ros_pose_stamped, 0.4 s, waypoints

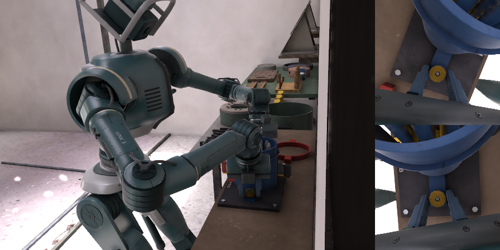R 411 -106 35, -5 34 -94, 99 15 0, 34. L 411 115 35, 5 -33 -94, -99 -16 0, 34. Base. Camera 585 -1039 540, -33 90 -30, 94 32 -8
right_pose: {position: {x: 0.4113, y: -0.1055, z: 0.0354}, orientation: {x: -0.641, y: -0.747, z: -0.116, w: 0.133}}
right_gripper: {position: 0.0344}
left_pose: {position: {x: 0.4108, y: 0.1151, z: 0.0348}, orientation: {x: 0.749, y: -0.640, z: 0.129, w: 0.111}}
left_gripper: {position: 0.0342}
base: {forward: 0.0000, left: 0.0000, turn_left: 0.000}

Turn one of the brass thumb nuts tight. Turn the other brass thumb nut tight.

right_pose: {position: {x: 0.4117, y: -0.1047, z: 0.0354}, orientation: {x: -0.421, y: -0.890, z: -0.078, w: 0.156}}
right_gripper: {position: 0.0244}
left_pose: {position: {x: 0.4104, y: 0.1143, z: 0.0360}, orientation: {x: 0.890, y: -0.420, z: 0.159, w: 0.075}}
left_gripper: {position: 0.0242}
